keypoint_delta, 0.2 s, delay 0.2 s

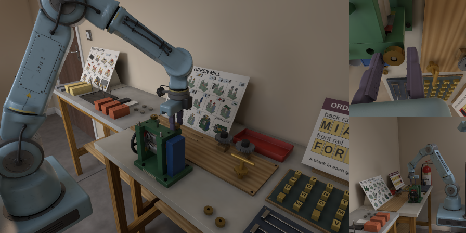R 11 337 678, 0 100 1, 56 -1 83, 32. Base. Camera 1369, 0 42 91, 100 1 0

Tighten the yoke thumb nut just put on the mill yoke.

R488500503543499491453500505 B500500500
